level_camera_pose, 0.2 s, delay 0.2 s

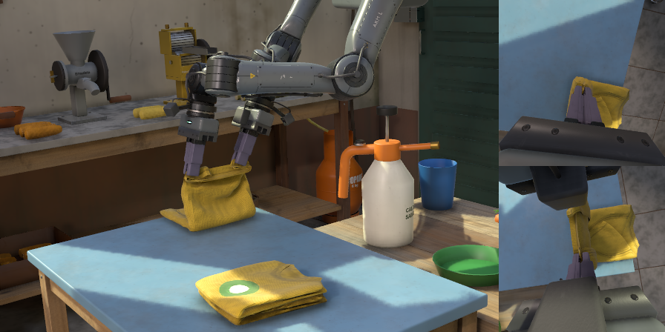R -46 410 1710, -37 89 -26, -57 0 82, 5. L -155 412 1640, -22 96 -15, -56 0 83, 4. Base. Camera 1337, -1 24 97, 100 6 0
R489602677463589474443500582005 L461603660478596485444500583004 B500500500

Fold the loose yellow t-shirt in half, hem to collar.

R488604678463589474443500582000 L461604660478596485444500583000
